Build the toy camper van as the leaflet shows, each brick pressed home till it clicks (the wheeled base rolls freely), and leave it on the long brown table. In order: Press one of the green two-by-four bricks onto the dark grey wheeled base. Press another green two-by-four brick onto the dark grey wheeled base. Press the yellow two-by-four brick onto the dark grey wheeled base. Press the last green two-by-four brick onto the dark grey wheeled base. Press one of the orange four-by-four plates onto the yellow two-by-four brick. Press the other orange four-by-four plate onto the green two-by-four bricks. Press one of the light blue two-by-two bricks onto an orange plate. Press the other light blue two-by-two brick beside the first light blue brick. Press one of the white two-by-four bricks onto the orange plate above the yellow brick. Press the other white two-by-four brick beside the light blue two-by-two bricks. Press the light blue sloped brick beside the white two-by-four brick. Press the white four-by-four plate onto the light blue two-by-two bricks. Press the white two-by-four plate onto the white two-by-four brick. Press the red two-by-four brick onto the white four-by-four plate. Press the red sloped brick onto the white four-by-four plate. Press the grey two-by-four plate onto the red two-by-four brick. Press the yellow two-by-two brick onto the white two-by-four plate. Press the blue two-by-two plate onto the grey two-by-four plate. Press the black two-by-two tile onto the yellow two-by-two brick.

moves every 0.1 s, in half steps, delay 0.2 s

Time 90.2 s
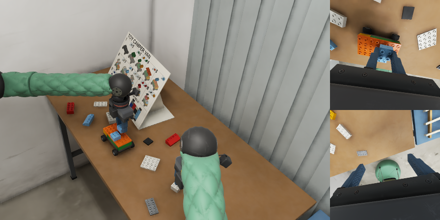C541 R528688372500600500546500411110e523663249 L469725478500600500560500420030e344683489

hold
L499502498
L500510500
L498516501
L498518499
L499516498
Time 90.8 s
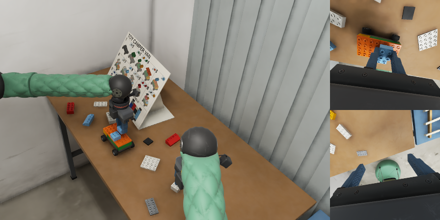C541 R528688372500600500546500411110e523663249 L469727479500600500560500420030e343684489

L499510498
L499506498
L499506496
L497504497
L494502495
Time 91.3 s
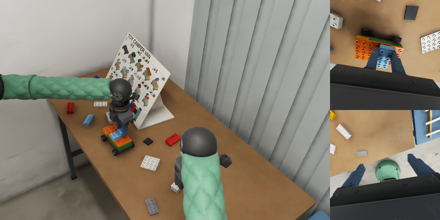C541 R528688372500600500546500411110e523663249 L469731479500600500560500420030e343685488

L497508497
L499514498
L499514498
hold
L498504499
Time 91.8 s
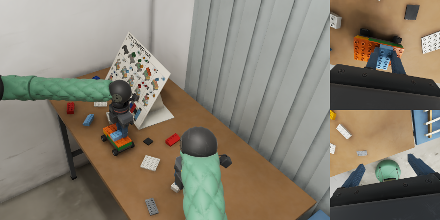C541 R528688372500600500546500411110e523663249 L469733479500600500560500420030e343686488

L498500499
L499498498
hold
hold
L499496496
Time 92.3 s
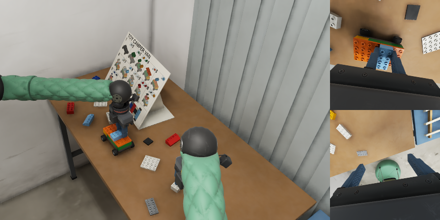C541 R528688372500600500546500411110e523663250 L469733479500600500560500420030e343686488

hold
hold
hold
hold
L498496499500500500515
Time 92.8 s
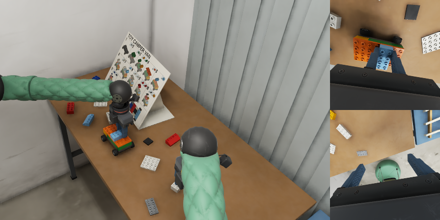C541 R528688372500600500546500411110e523663249 L469733478500600500560500420030e343686488

L498496499500500500511
L499496498
hold
L499480498500500500536
L498450501
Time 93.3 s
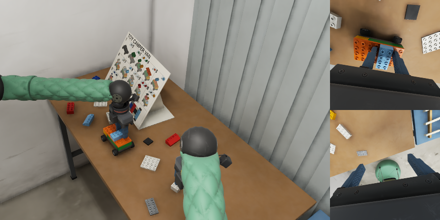C541 R528688372500600500546500411110e523663249 L469733479500600500560500420041e343686488

L492424515
L484414532500502500500
L471438558500508500500
L460482585500514500500
L451530602500520500500
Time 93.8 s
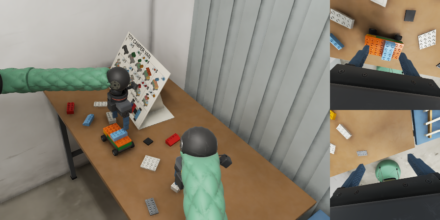C541 R528688372500600500546500411110e523663249 L467718483500600500559500419077e342681491

L450558606500524500500
L453570603500524500500
L458564591502520499500
L465558573502516499500
L477548544502510499500
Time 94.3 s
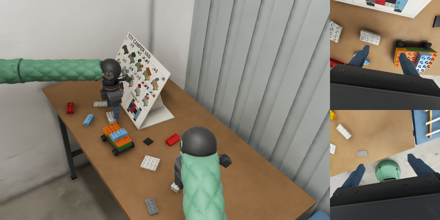C541 R528688372500600500546500411110e523663249 L454731511500600499542499409077e328673494

L487536520
L495514506
hold
hold
hold
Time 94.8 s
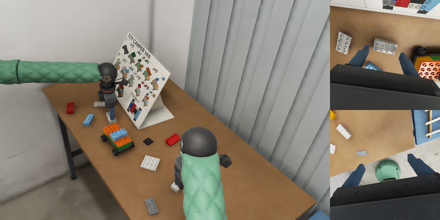C541 R528688372500600500546500411110e523663249 L451739518500600500538500407077e326674494

L500510500
L502524501
L502532499
L501528498500502500500
L499520498
L499510498
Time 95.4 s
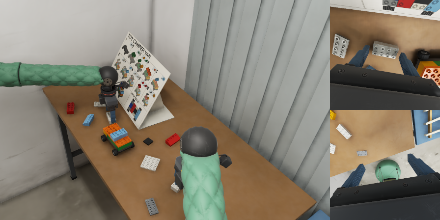C541 R528688372500600500546500411110e523663249 L451744518500600500538500407077e327675493

hold
L497498497
L498496499500500500460
L499496498500500500460
L499496498500500500460
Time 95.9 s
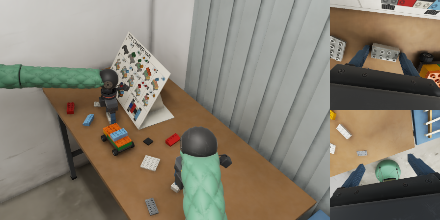C541 R528688372500600500546500411110e523663249 L451747518500600500537500407077e328677492

L499496498500500500460
L499496498500500500490
L499496498500500500490
L499496496502500499490
hold
hold
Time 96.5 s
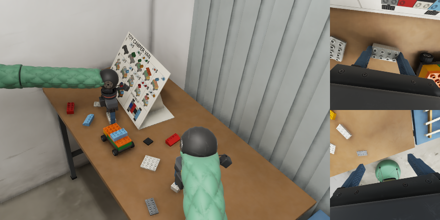C541 R528688372500600500546500411110e523663249 L452747518500600499537500407062e328677492

hold
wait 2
L499468496
L500438492500502500500
L505414476500520500500
L510416455498540501500
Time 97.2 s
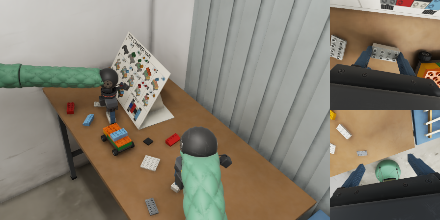C541 R528688372500600500546500411110e523663249 L452743518500600500537500407062e328676492

L513426444500558500500e518476513
L514448440500570500500
L515466437500574500500
L516476435498576501500
L514484433500574500500
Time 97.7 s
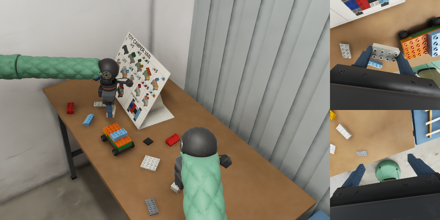C541 R528688372500600500546500411110e523663249 L455726505500600500487500401062e328669496

L515486431500576500500
L515484429500572500500
L517486428500568500500
L512498442500552500500
L508510462500532500500
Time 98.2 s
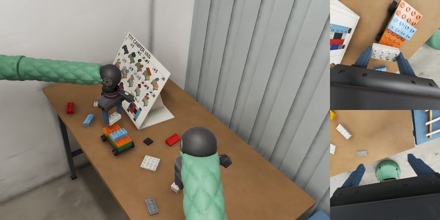C541 R528688372500600500546500411110e523663249 L459723487500600500430500429062e333669496

L503514480498514501500
L500508492
hold
hold
hold
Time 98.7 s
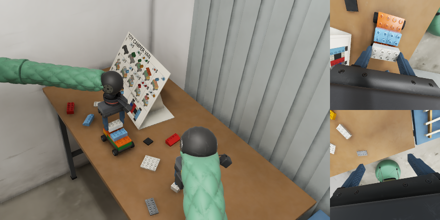C541 R528688372500600500546500411110e523663249 L461726483499600499420499440062e335670496

L499502498
L501508498
L501516498
L499518498
L499516496
L499510496
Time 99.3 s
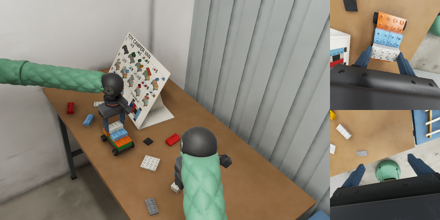C541 R528688372500600500546500411110e523663249 L461729483499600500420499440062e335671496

L501506498
L499506498
L502504499
L502502501
L502506499
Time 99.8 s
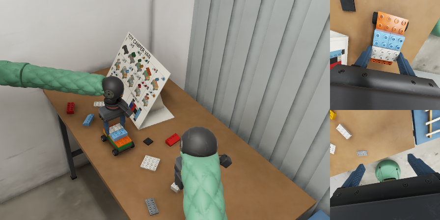C541 R528688372500600500546500411110e523663249 L461732483499600500420499440062e335672495

L499512498
L499516498
L499518498
L499518498
hold
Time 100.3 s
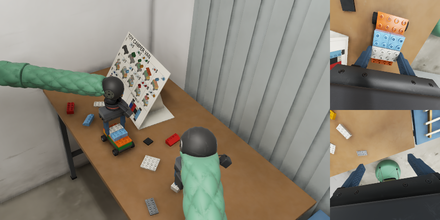C541 R528688372500600500546500411110e523663250 L461732483499600499420499440062e336673495

L499506498
L499500498
L499498498
hold
hold
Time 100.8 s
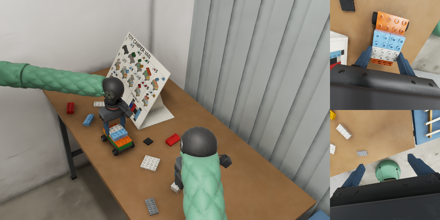C541 R528688372500600500546500411110e523663250 L461732483499600499420499440062e336673495

L499496496
hold
hold
hold
L498494499500500500514
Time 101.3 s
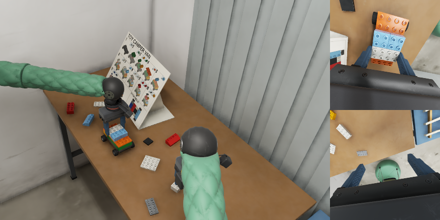C541 R528688372500600500546500411110e523663249 L461732483499600500420499440062e335673495

L498494499500500500511
L499496498
hold
L499496498500500500504
L501474496
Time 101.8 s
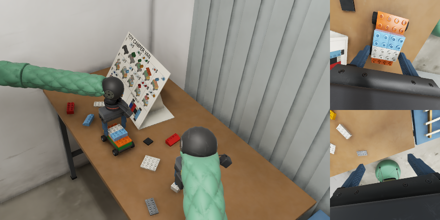C541 R528688372500600500546500411110e523663249 L461732483499600499420499440073e335673495

L504446493502502499500
L521426479502500499500
L539422464
L564438442500496500500
L583466428500494500500
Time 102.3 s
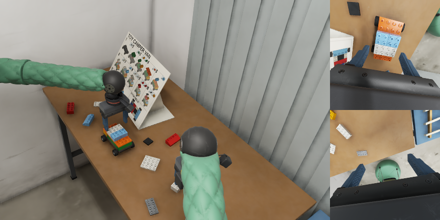C541 R528688372500600500546500411110e523663249 L466720479500600500420500440077e340671496

L596494414500490500500
L599512411500488500500
L599526411500488500500
L596532414500488500500
L594538414500486500500
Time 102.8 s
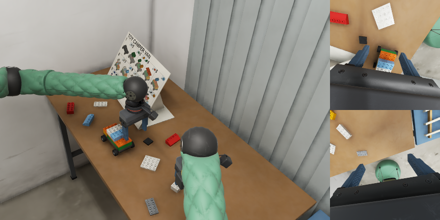C541 R528688372500600500546500411110e523663250 L489719460499600500425499433077e367681487

L592538417501486498500
L596538414501486498500
L594540416502488499500
L589538420500490500500
L579534429499492498500
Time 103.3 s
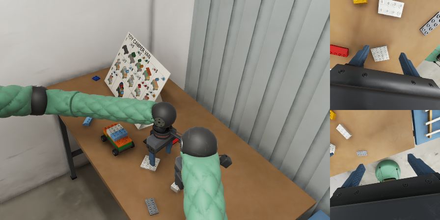C541 R528688372500600500546500411110e523663249 L514730438499600500434499425077e393691472

L554532451499494498500
L533532470501496498500
L513522488
hold
L498500501
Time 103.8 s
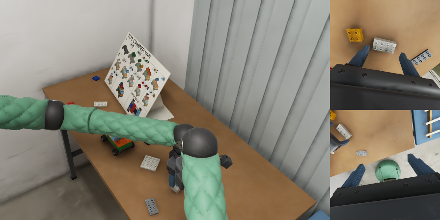C541 R528688372500600500546500411110e523663249 L528738427500600500437500422077e406694461

hold
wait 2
L497496503
hold
L497498503
hold
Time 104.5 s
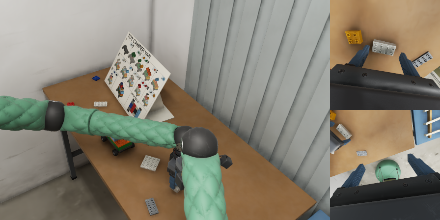C541 R528688372500600500546500411110e523663249 L528739427500600500437500422077e406694461

hold
hold
L501510502
L501524502
L501532502
L500528500
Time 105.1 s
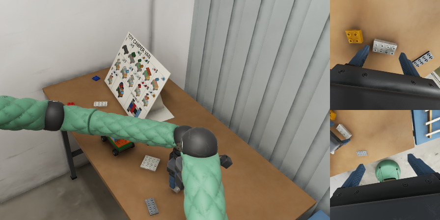C541 R528688372500600500546500411110e523663249 L528741428500600500437500422077e406695460

L498520501
L498512499
hold
hold
hold
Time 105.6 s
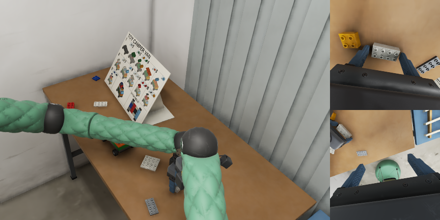C541 R528688372500600500546500411110e523663249 L528747428500600500437500422077e405696459

L498496501500500500460
L498496501500500500460
L498498501500500500460
L498498499500500500490
L498498499500500500490
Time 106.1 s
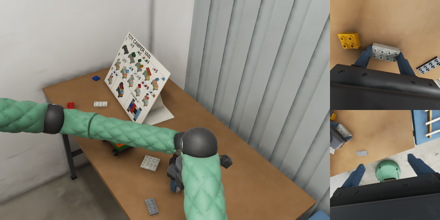C541 R528688372500600500546500411110e523663249 L528747428500600500437500422062e405696459

L498498499500500500490
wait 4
L488470508
L474444518500502500500
L444436543500506500500e462476549
L413450565498510501500
L392458581498512501500
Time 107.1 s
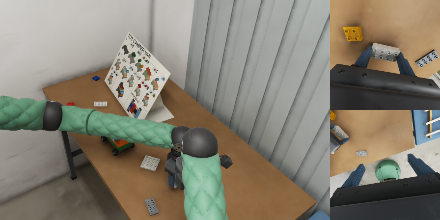C541 R528688372500600500546500411110e523663249 L523739431500600500436500423062e401694465

L390464580498514501500
L391464582501516502500
L389464582501516502500
L390466580501516502500
L394466579500516500500
